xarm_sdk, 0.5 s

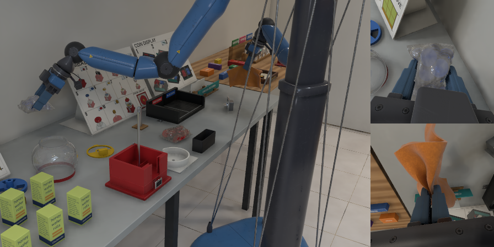R 504 -244 947, 28 19 -94, -57 82 0, 8. L 349 796 966, 6 64 -76, 100 -9 1, 52. Base. Camera -1124 1066 1508, 79 -47 -39, -50 -87 4
right.set_servo_cartesian([503.8, -243.6, 947.3, -179.8, 19.9, -145.2])
right.set_gripper_position(71)
left.set_servo_cartesian([349.1, 796.1, 966.4, 179.4, -40.4, 85.3])
left.set_gripper_position(467)
base.move(0.0, 0.0, 0.0)

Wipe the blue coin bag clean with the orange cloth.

right.set_servo_cartesian([503.7, -243.4, 947.5, -179.8, 20.0, -145.1])
right.set_gripper_position(39)
left.set_servo_cartesian([349.1, 795.7, 966.5, 179.4, -40.4, 85.3])
left.set_gripper_position(462)
base.move(6.3, -49.0, -0.1)
